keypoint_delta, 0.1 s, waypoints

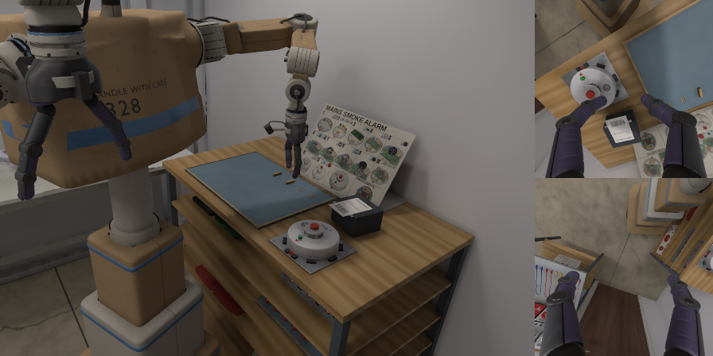R -241 243 490, 0 100 0, 55 0 83, 126, tips 0 -74 146, 0 74 147. L 94 499 1057, 0 100 0, -21 0 98, 50, tips 0 33 146, 0 -33 147. Base. Camera 707, 2 45 89, 100 -5 0

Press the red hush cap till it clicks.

done
